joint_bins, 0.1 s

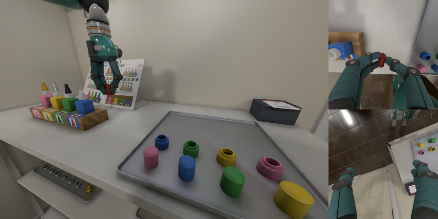R joints -16 141 45 87 -44 96 117, 398 -316 367, 0 0 -100, 0 100 0, 126, tips 0 -75 146, 12 74 147, -12 74 147. L joints 59 108 -48 117 -74 82 -44, 350 430 147, 0 -1 -100, 31 -95 1, 8, tips 0 12 145, 12 -13 146, -12 -12 147. Torso joints 474. Base. Head 39 20. Camera 180 59 207, 73 59 -34, 63 -78 0

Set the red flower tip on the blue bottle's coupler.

128 128 128 128 128 128 128 255 128 128 128 128 128 128 128 128 128 124 140 123 122 135 122 110 0 128 128 128 128 128 128 128 128 128 128 128 128 128 128 128
